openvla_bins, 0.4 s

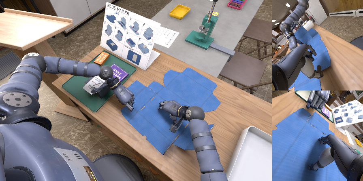R 169 137 823, 4 50 86, -64 -66 41, 96, tips 15 -9 123, 21 106 124, 4 101 125, -13 107 121, -28 104 102. L -51 93 831, 18 62 76, -69 -47 55, 25, tips 16 -19 106, 16 -75 107, 6 -43 74, -10 -40 66, -22 -39 60. Base. Camera 794, -4 -53 -85

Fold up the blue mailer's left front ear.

128 128 128 128 128 128 253 128 128 128 128 128 128 127 131 128 128 128 128 128 128 128 123 133 146 128 126 129 67 128 128 128 128 128 128 128 128 128 128 128 128 128 128 128 128 128 128
